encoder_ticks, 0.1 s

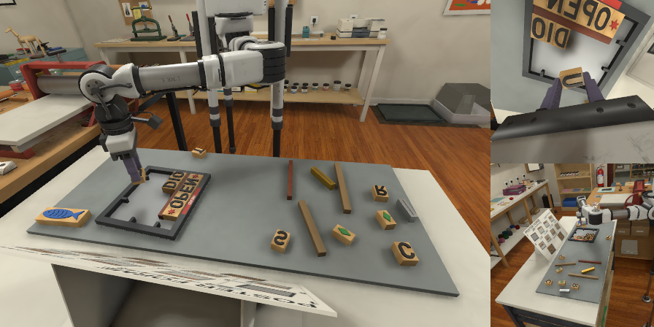R joints -29 93 90 96 87 90 -5, 747 -171 111, 0 0 -100, 88 47 0, 41. Torso joints 654. Base. Camera 1160 204 469, -79 -16 -59, -17 98 -4
1713,3107,3069,3141,3038,3069,1997,41,654,0,0,2048

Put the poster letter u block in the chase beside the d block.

1679,3105,3074,3163,3041,3065,1747,33,656,0,0,2048
